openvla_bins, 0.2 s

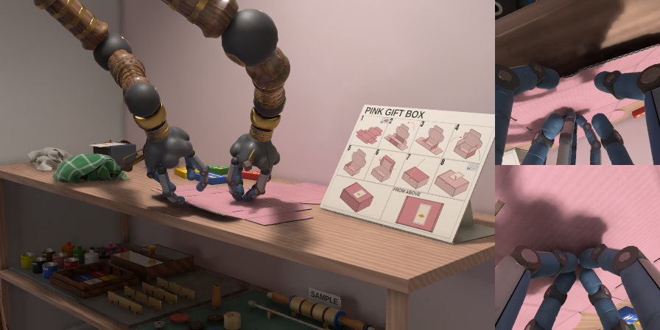R -9 79 1828, -23 85 47, -51 -52 69, 10, tips 0 -13 176, 17 0 179, 0 17 179, -16 0 179. L -160 54 1736, 29 73 62, -92 5 38, 60, tips 0 40 179, 43 1 179, 0 -39 179, -39 0 179. Base. Camera 373, 0 -99 -15

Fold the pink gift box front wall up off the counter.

128 128 128 128 128 128 62 128 128 128 128 128 128 128 128 128 128 128 128 133 120 130 121 126 139 78 128 128 128 128 128 128 128 128 128 128 128 128 128 128 128
